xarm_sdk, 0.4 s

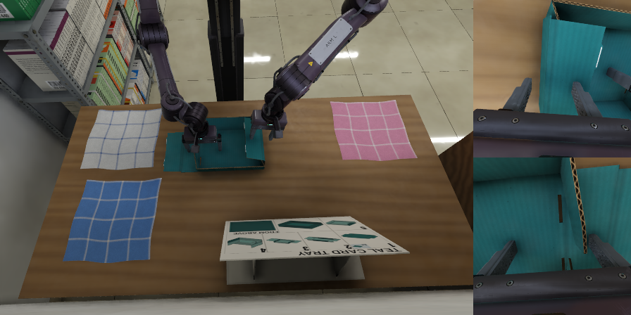R 461 -106 15, 0 0 -100, -2 -100 0, 110. L 466 110 86, 0 -18 -98, -2 -98 18, 61. Base. Camera 964 12 871, -47 0 -88, 5 100 -2
right.set_servo_cartesian([461.2, -106.2, 14.8, -180.0, 0.0, -1.1])
right.set_gripper_position(848)
left.set_servo_cartesian([465.8, 110.2, 86.5, 169.4, -0.2, -0.9])
left.set_gripper_position(470)
base.move(0.0, 0.0, 0.0)

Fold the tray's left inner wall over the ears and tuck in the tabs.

right.set_servo_cartesian([459.0, -106.5, 7.2, -180.0, 0.3, -0.9])
right.set_gripper_position(849)
left.set_servo_cartesian([465.7, 114.2, 84.9, 170.0, 0.0, -0.9])
left.set_gripper_position(467)
base.move(-0.1, 0.1, 0.0)
